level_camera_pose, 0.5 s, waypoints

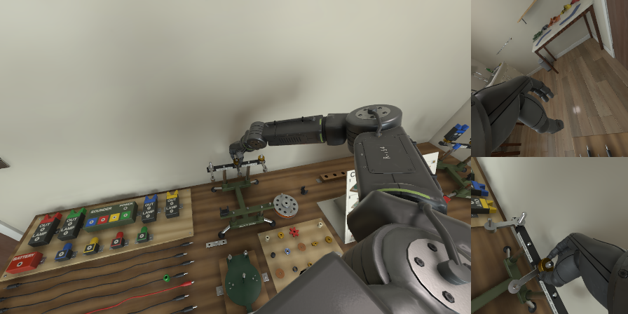R 5 518 529, 1 100 -1, -65 2 76, 12, tips 11 22 104, 13 57 105, 5 37 56, -8 33 51, -18 33 46. L -800 431 -71, 0 100 -1, 82 0 57, 44, tips 12 -11 105, 20 -67 105, 6 -68 105, -8 -34 55, -18 -33 50. Base. Head -30 43. Camera 1540, 0 68 73, 100 0 0
R501629382501600499435502576012t500500500i500500500m500500500r500500500l500500500 L300608232500600499582500557044t500500500i500500500m500500500r500500500l500500500 B500500500 E500500

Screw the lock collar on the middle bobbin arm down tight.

R501629383500600500532500595000t505517495i502482494m500500497r500501497l500501497
